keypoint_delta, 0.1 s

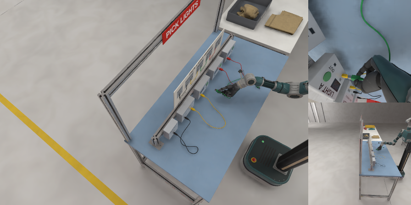R 380 1310 835, -99 1 -15, 2 100 -4, 1, tips 15 35 125, 16 58 126, 6 45 63, -10 43 56, -22 42 51. Base. Camera 2252, -8 86 50, 100 9 0

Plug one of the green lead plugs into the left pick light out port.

R479519519499508500500499500t501513496i502486495r500500499l500500500 B500500500
